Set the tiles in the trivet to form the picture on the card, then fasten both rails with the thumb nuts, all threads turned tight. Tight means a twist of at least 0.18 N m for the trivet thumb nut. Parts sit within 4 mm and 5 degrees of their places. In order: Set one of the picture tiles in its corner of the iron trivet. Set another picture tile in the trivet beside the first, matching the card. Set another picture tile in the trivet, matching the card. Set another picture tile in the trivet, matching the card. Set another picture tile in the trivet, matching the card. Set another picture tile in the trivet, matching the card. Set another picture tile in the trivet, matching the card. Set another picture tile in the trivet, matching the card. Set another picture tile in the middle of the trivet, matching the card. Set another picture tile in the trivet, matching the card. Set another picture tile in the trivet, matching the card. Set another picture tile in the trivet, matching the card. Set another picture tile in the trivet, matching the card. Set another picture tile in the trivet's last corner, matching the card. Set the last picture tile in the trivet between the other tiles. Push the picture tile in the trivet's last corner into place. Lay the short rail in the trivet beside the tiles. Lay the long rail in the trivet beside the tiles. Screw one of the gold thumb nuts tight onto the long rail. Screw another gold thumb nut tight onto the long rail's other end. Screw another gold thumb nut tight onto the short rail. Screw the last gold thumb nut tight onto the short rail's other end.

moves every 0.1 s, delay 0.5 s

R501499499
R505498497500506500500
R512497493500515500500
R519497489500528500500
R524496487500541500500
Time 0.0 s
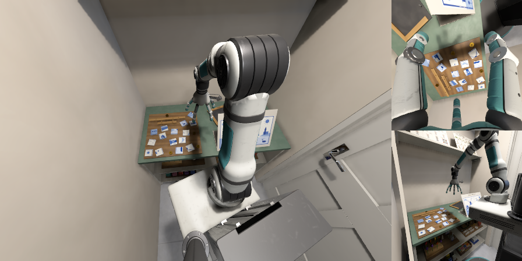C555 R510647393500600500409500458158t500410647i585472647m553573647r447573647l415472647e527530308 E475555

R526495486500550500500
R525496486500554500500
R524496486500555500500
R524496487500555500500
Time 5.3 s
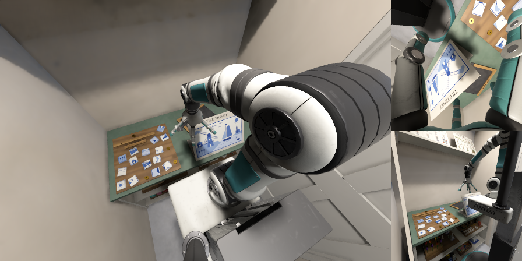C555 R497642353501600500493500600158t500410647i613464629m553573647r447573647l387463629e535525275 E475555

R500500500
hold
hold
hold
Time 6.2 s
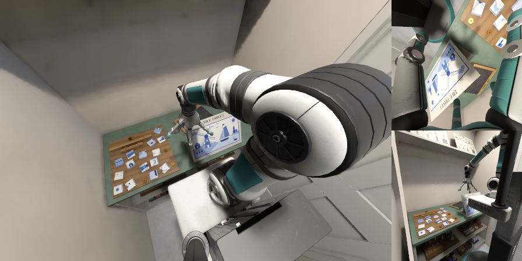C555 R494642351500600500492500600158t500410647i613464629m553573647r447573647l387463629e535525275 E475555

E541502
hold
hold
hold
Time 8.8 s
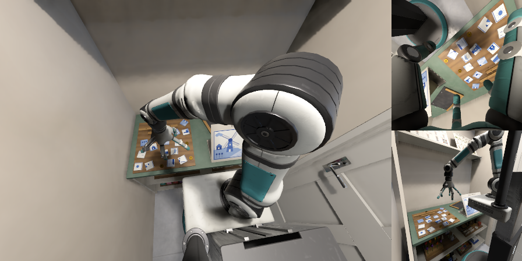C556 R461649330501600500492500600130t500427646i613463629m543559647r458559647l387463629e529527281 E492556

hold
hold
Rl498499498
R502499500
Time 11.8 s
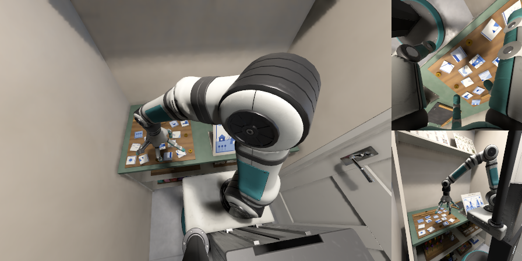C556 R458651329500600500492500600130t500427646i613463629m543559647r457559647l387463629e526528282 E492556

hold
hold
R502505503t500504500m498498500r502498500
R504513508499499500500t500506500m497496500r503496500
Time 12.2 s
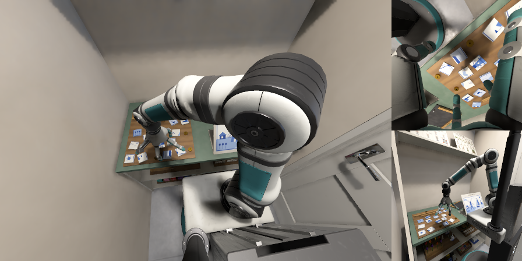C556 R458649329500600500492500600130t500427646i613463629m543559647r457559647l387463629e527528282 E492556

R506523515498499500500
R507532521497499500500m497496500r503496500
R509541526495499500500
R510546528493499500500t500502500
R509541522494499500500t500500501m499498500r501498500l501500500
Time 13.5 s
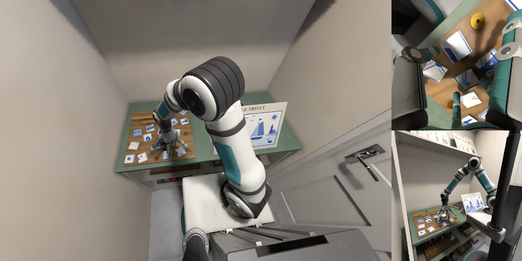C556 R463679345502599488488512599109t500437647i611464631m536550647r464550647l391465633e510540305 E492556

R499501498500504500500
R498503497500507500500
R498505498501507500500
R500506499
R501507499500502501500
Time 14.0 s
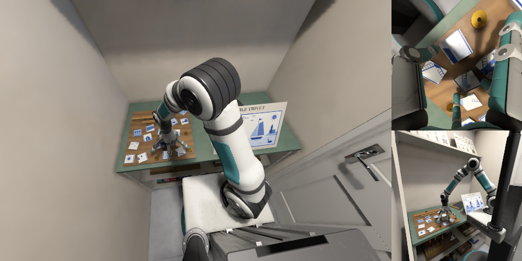C556 R463680345502599488488513599115t500435646i611464631m538553647r462553647l391465633e510541305 E492556

R501507499
R501506499500500500500
R501504499
R501504499
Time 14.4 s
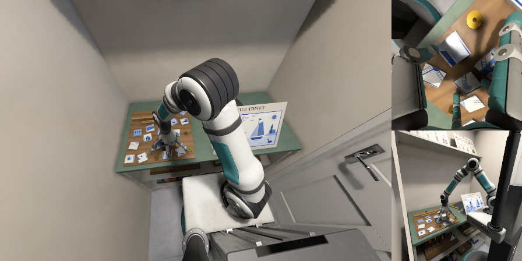C556 R462682345501599488497512599115t500435646i611464631m538553647r461553647l391465633e509542306 E492556

hold
hold
R501501499t500502500i502499498m498498500r502499500
R501499499t500505500m496496500r504496500
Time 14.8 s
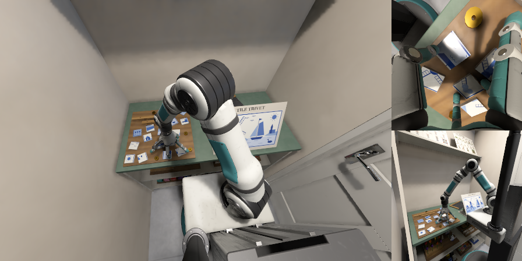C556 R462684345500599488498512599115t500435646i611464631m538552646r461552646l391465633e508543307 E492556

R501500499t500509500m494493500r506493500
Rt500510500m497495500r504496500
R501501500m497495500r504496500
R501501501t500502500m497496500r503496500
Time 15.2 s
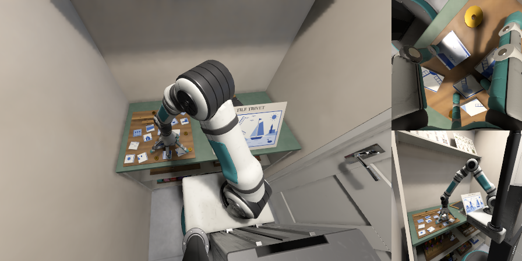C556 R462684345500599490498510599114t500435646i610464631m538552646r461552646l391465633e508543307 E492556

R501501501t500501500r504496500
R501502501t500503500r503498501l497499497
Rt500508499i499500500m495495500r505496500l499500499
R502501500t500513498i496501503m492492500r508493500l502501502
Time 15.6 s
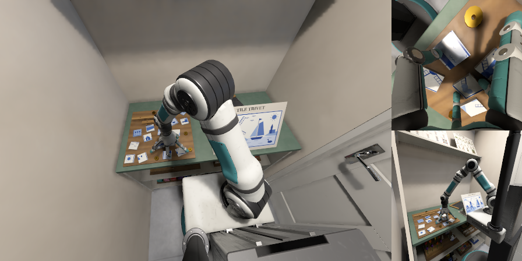C556 R462684345500599489498511599099t500445646i611464631m535547646r465547646l391465633e508543307 E492556

R502498499t500498501i503499497m497499501r504499501l498499498
R501495498t500494501i504499497
R501488499t500492501i504499496m497502500r504501500
R501483500i504499496m496501500l496499496
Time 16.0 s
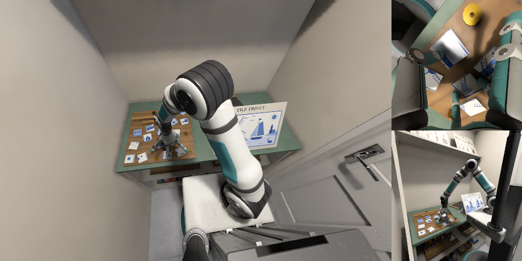C556 R462685346500599489498511599093t500449646i610464632m534544646r465544646l391465633e507543307 E492556

R501488499i503499497m496501500r505500500
R501496499m495500500r505500500
Rr506500499l494498494
Rm494500499r506499499
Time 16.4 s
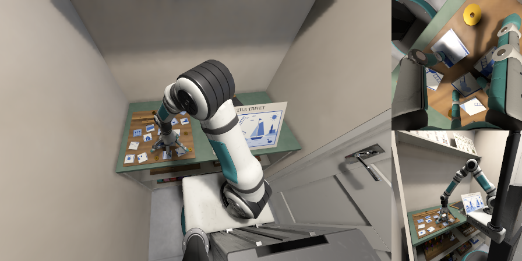C556 R462682346500599488498512599092t500448647i610464632m534543647r466543647l392465634e509542306 E492556

Rm494499499r507499499
Rm493499499l496499496
hold
R501498500t500498500m494500499r506501500l496499496
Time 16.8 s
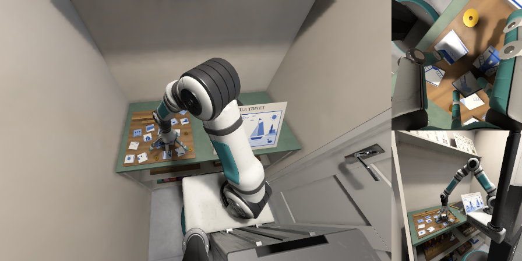C556 R462680346500599488498512599094t500447647i612464630m534544647r466544647l392465634e510541305 E492556

R503492501
R506487505500499500500t500498500m493500499
R516487515500494500500
R527490527500487500500
R537492538500480500500r507500499
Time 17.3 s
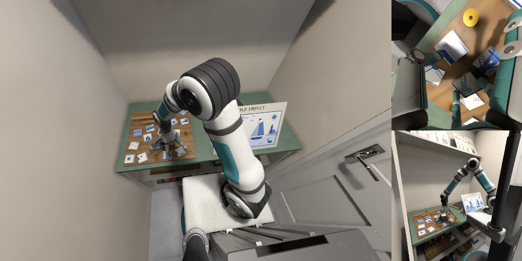C556 R462680346500599488498512599094t500447647i612464629m534544647r467544647l390465632e510541305 E492556

R542495544500475500500m493499500
R545497547501471500500r507499499
R545498547501469500500m492499500
R545499547501467499500
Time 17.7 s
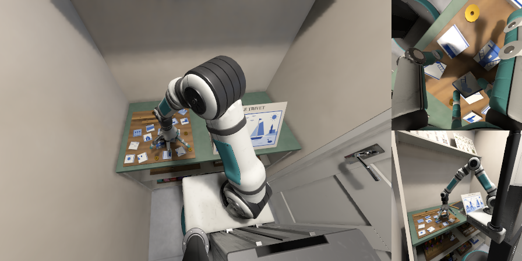C556 R467675351501599488491512599096t500445647i612464629m534545646r467545647l389464631e514539307 E492556

R546499546501465499500m492498499
R546499546501464500500r507498499
R546499547501464500500m492497499r508498499
R545499547501464499500
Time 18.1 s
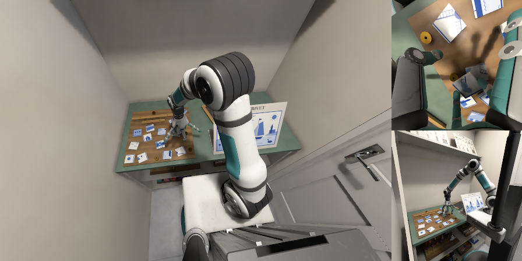C556 R485674370505599489454512588097t500445647i612464629m534546647r467546647l389464631e520542314 E492556

R545500547501464499500m492498499
R545500547501466499500
R545500547501468500500m491498500
R545501546501470500500
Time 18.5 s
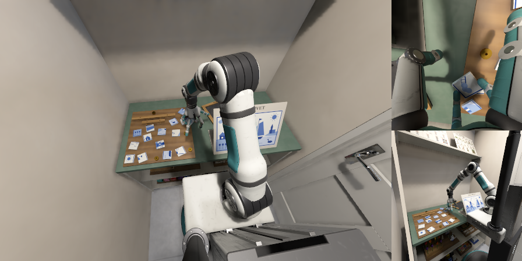C556 R504673391509599493416512553096t500445647i612464629m533546646r467546646l389464631e527546323 E492556

R543502544502474500500m491497500r508498500
R535503536502480500500
R525505525501487499500r509497500
R514507514501492499500m491498499
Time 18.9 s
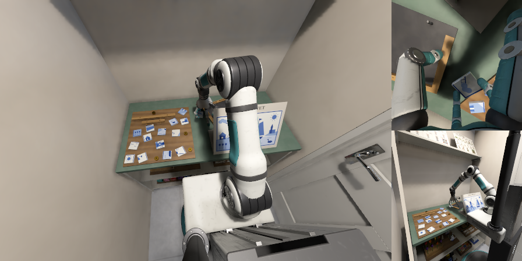C556 R524674412512599499401512503096t500445647i612464629m533545646r467545646l389464631e534553333 E492556

R506507506501495500500
R502504501
Rr510498499
hold
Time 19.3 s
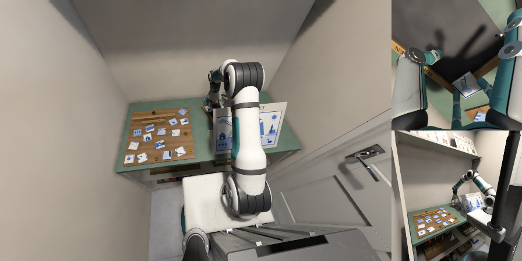C556 R540675429511599503406511469096t500445647i612464629m533545647r466546647l389464631e540562340 E492556

hold
Rm491498498
Rr510498498
R500499499
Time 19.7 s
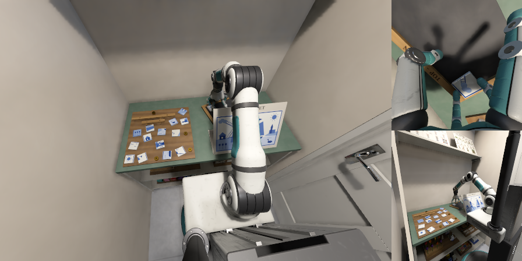C556 R543678432511599504408512463095t500445647i612464629m533545647r467545647l389464631e541563342 E492556

hold
hold
Rm490498499
hold
hold
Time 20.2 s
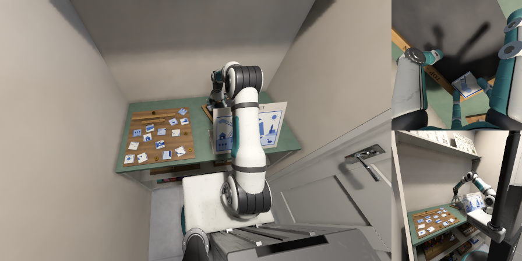C556 R543678432511599505408512463095t500445647i612464629m533545646r467545647l389464631e541563342 E492556

R500504498r510499499
R500510497500499500500
R500511498m490497500r511499500
R501509499
R501505499m489497500
R501503499t500498500m490499499r510500499
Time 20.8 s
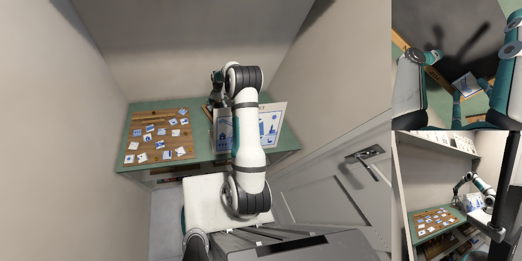C556 R542678432511599505408512463095t500445647i612464629m533545646r467544646l389464631e541564342 E492556

Rt500494500m493502499r507503499
R500499499t500491500m496506500r504507500
Rt500492500m497508500r503508500
Rm498507500r502507500
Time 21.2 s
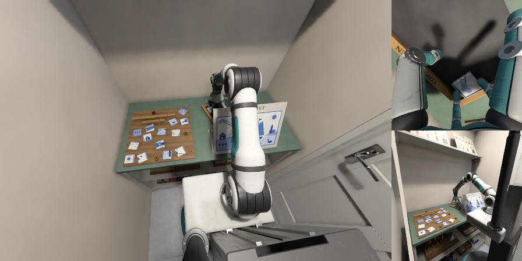C556 R542683432511599504408512463096t500445647i612464629m533545647r467545647l389464631e541565343 E492556

Rm499506500r501506500
R500499499r500505500
Rm500505499r500504499
Rm500503499
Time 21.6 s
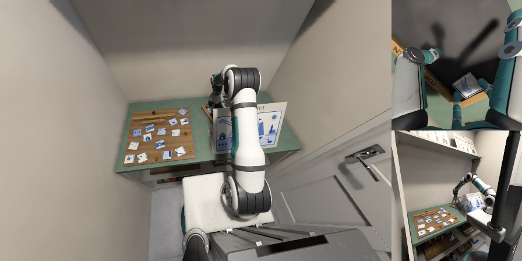C556 R542683432511599505408512463105t500438647i612464629m534549647r467549647l389464631e540566343 E492556

Rm501503499r500502499
R502498500502500501500
R508496500508500503500m501501500r497498500
R514494501513500505500m502498500r496496500
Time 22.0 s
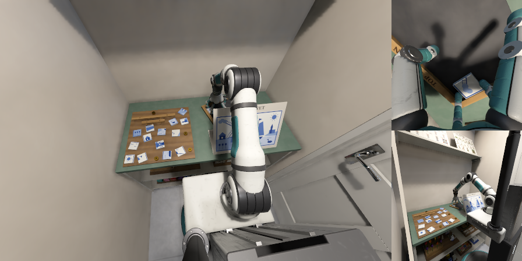C556 R542683432511599505408512463113t500435647i612464629m535554647r466555647l389464631e540566343 E492556

R509495503510500504500m502497501
R500498506m502497500
R493500508
R490499509
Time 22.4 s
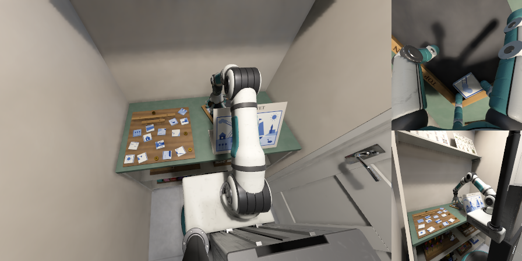C556 R543683432510599507408512463117t500435647i612464629m536557646r466557646l389464631e542563341 E492556

R491498508
R493499507
hold
R499499501
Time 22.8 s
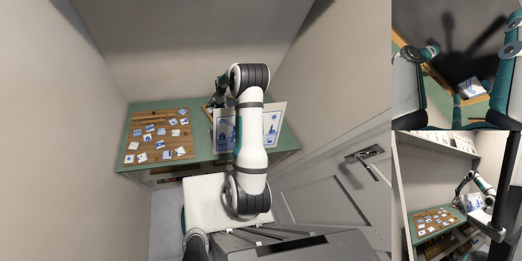C556 R545682435506598518407512464116t500435647i612464629m538554646r462554646l389464631e543561341 E492556

Rm498500501
hold
R501499499m497500501
R503499497
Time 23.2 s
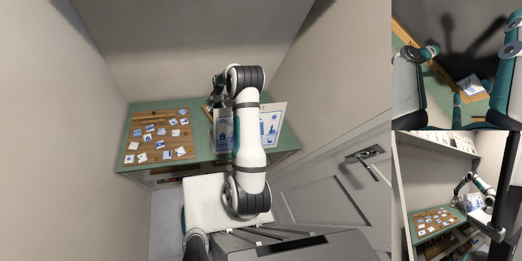C556 R541682438506598518407512464116t500435647i612464629m540553646r462554646l389464631e541564342 E492556

R504498495
R504495496m497500500
R503491497m500500499
R502489498m501500500
R500487498
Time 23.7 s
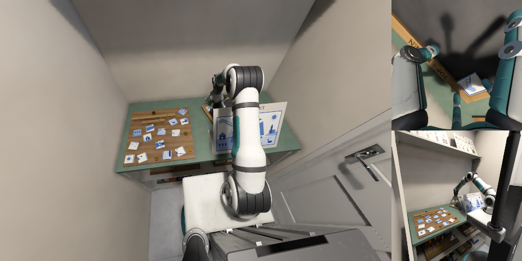C556 R541682438506598518407512464116t500435647i612464629m539553647r462554646l389464631e542563342 E492556

R495487492500502500500m501500500
R489488483500506500500
R478491470499516500500
R469494458499526500500
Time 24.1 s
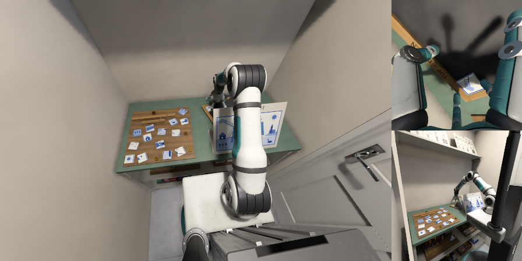C556 R542679437506598518407512464115t500435647i612464629m538553647r462554646l389464631e542561340 E492556

R466497454498532500500
R467498454498535500500
R467499455497538500500
R467499454497541501500
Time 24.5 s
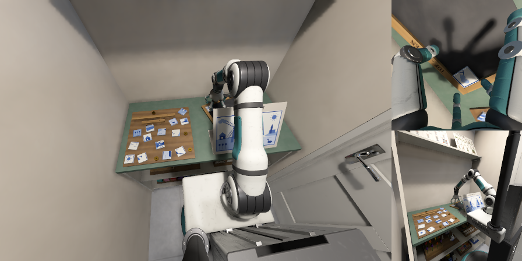C556 R537674429508598517404512476115t500435647i612464629m538553647r462554646l389464631e539555335 E492556

R467499453498544502500
R466499452498547502500
R465499452497549502500
R464500451497551503500
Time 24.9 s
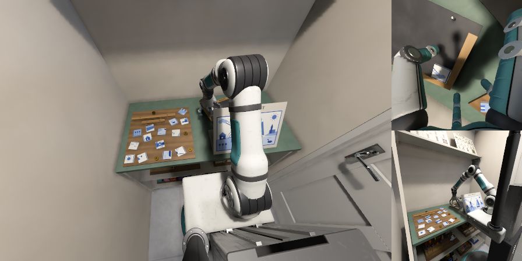C556 R522674410515598509404512527115t500435647i612464629m538553647r462554646l389464631e531548327 E492556

R464500449498552504500
R463499447499553504500
R462499446500553504500
R462499446500551503500
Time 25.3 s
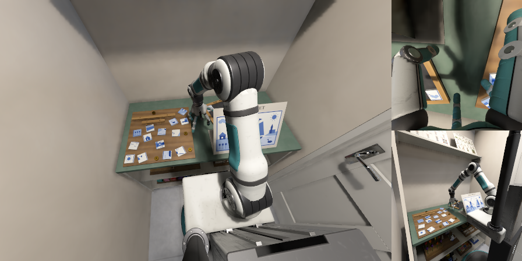C556 R507673389514599496444512582115t500435647i612464629m538553647r462554646l389464631e526544320 E492556

R462500446500548503500
R462502446500545504500
R464503448501540503500
R471504458501530502500
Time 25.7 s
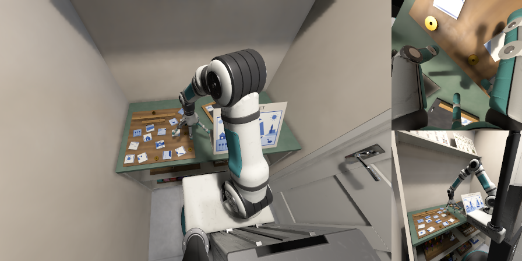C556 R491674366503599488518511598115t500435647i612464629m538553647r462554646l389464631e523538310 E492556

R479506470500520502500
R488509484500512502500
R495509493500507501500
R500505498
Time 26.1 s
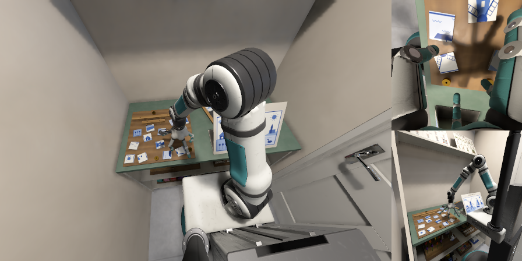C556 R474675343493599492575511565115t500435647i612464629m538553647r462554646l389464631e521534298 E492556

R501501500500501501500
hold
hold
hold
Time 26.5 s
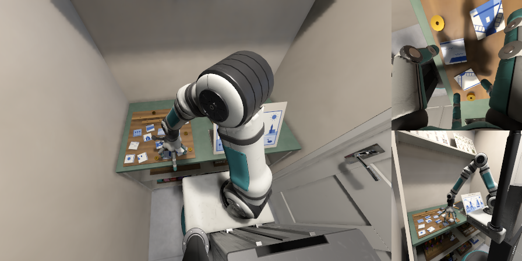C556 R468678334490599495587511547115t500435647i612464629m538553647r462554646l389464631e518534296 E492556

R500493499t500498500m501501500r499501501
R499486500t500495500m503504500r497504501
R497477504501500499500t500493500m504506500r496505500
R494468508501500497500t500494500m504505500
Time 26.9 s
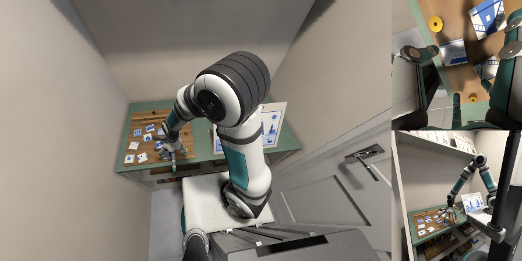C556 R468679334489599495588512546115t500435647i612464629m538553647r462554646l389464631e518534296 E492556

R490460511502500495500
R487457514503500493500r499501500
R489464512503500494500
R492475508502500496500
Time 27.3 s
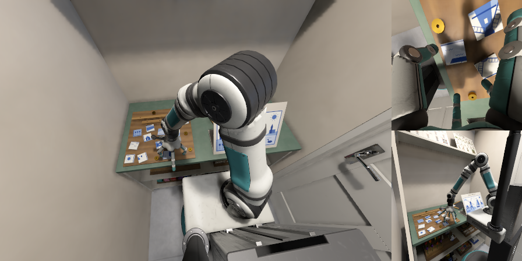C556 R467673335490599495588511546123t500430647i612464629m541556647r459557647l389464631e520532293 E492556

R495483506
R497489504
R500494501
hold
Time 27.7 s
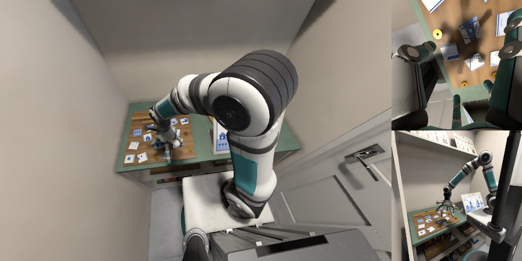C556 R462657341498600499588502547130t500427647i612464629m543559647r457559646l389464631e523530289 E492556

hold
hold
hold
hold
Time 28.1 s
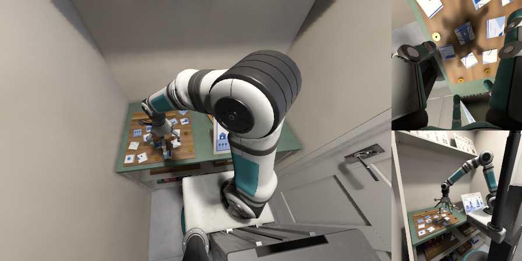C556 R461652342500600500588501547130t500427647i612464629m543559647r457559646l389464631e524530288 E492556

R501500500
hold
R501499500
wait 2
R501499499501500500500t500505500m498498500r502497500l498499498
R501500499t500506500m497496500r503496500
R501503500r503496500
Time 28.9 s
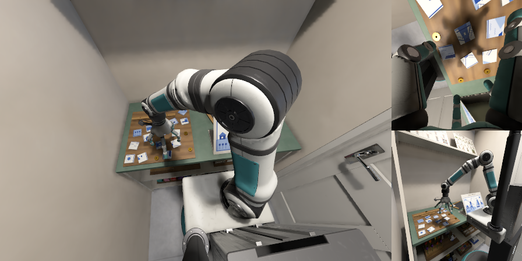C556 R461652343500600500588501547130t500427647i612464629m543559647r457559646l389464631e524530288 E492556

R501509502m497496500r503496500
R500516504499500501500
R500524505498500503500t500501500
R500537508498500505500t500499500r501498500
R499547511497500506500t500504500i498501502m497495500r504495500l500500499
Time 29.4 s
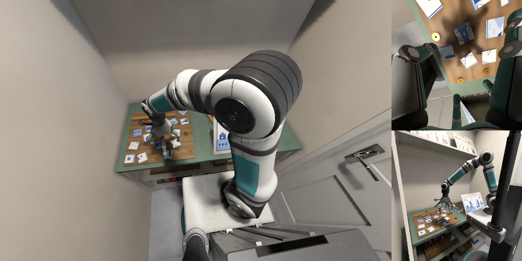C556 R461652343500600500588500547121t500432647i612464629m541556647r460556646l389464631e523530288 E492556

R499544510497500506500t500501500i501500500m500499500r500500501l499499498
R500534507t500501500r499501500l497499497
R500523504500500503500m501502500l496499496
R500515501
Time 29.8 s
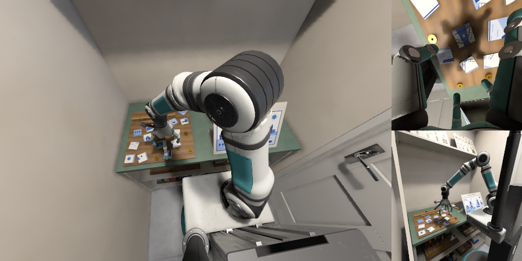C556 R460664345496600498588505547117t500433647i612464629m539554647r462553646l389464631e518533295 E492556

R501510500
R501507500t500502500m499499500r501498500l498499498
R501505499t500506500m497496500r503496500
R501503499t500509500m495493500r505493500l497499497
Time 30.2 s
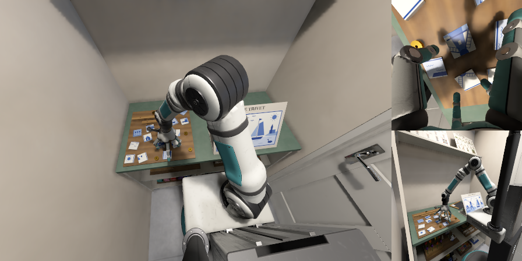C556 R459680349490599495588511547114t500434647i612464630m538552647r462553647l390464631e512540304 E492556

R501502499t500510500m494492500r503496500
R501501500t500501500i501500499m498498500l498499498
R502501500t500506499i498500501m495494499r506492499l501500500
R502501500t500510498i495501504m493491499r509489499l504501503
